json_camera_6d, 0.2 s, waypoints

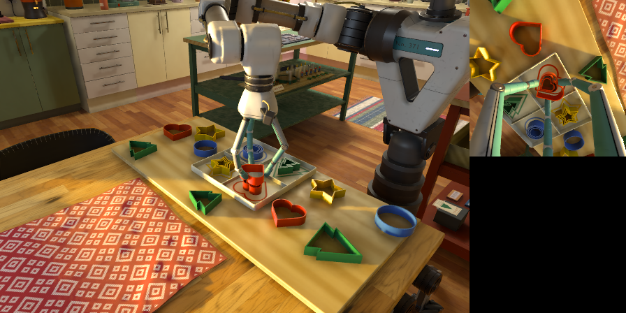R 49 33 802, -1 87 50, -95 -16 27, 43, tips 0 -26 199, 25 15 200, -24 14 199. Base. Camera 503, 1 -87 -50
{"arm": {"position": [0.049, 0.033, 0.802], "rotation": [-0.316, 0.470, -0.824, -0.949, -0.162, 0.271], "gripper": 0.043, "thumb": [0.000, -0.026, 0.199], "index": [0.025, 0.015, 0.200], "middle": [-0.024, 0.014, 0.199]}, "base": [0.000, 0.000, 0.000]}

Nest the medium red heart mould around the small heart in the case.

{"arm": {"position": [0.049, 0.034, 0.806], "rotation": [-0.278, 0.477, -0.834, -0.961, -0.142, 0.239], "gripper": 0.028, "thumb": [0.000, -0.020, 0.197], "index": [0.016, 0.009, 0.197], "middle": [-0.016, 0.010, 0.197]}, "base": [0.000, 0.000, 0.000]}
